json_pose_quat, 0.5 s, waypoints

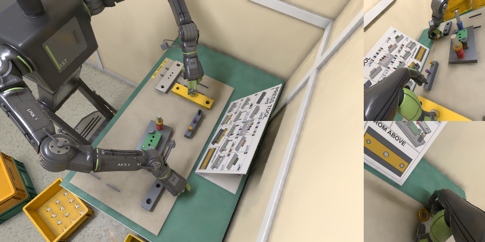R 665 -181 6, -1 0 -100, 100 -8 -1, 25, tips 16 19 106, 17 74 108, 6 44 74, -10 40 66, -21 39 60. L 511 206 155, 0 0 -100, -71 71 0, 70, tips 15 -4 124, 24 -89 126, 7 -89 125, -10 -40 66, -21 -40 59. Base. Camera 719 -380 972, -16 44 -88, 89 46 7
{"right": {"position": [0.665, -0.181, 0.006], "rotation": [0.001, -0.736, -0.677, 0.002], "gripper": 0.025, "thumb": [0.016, 0.019, 0.106], "index": [0.017, 0.074, 0.108], "middle": [0.006, 0.044, 0.074], "ring": [-0.010, 0.040, 0.066], "little": [-0.021, 0.039, 0.060]}, "left": {"position": [0.511, 0.206, 0.155], "rotation": [0.001, 0.382, -0.924, 0.002], "gripper": 0.070, "thumb": [0.015, -0.004, 0.124], "index": [0.024, -0.089, 0.126], "middle": [0.007, -0.089, 0.125], "ring": [-0.010, -0.040, 0.066], "little": [-0.021, -0.040, 0.059]}, "base": [0.000, 0.000, 0.000]}

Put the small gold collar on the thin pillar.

{"right": {"position": [0.664, -0.178, 0.005], "rotation": [-0.001, -0.731, -0.682, 0.000], "gripper": 0.018, "thumb": [0.017, 0.023, 0.106], "index": [0.017, 0.070, 0.108], "middle": [0.006, 0.043, 0.074], "ring": [-0.010, 0.040, 0.067]}, "left": {"middle": [0.007, -0.090, 0.125], "ring": [-0.010, -0.040, 0.065]}}
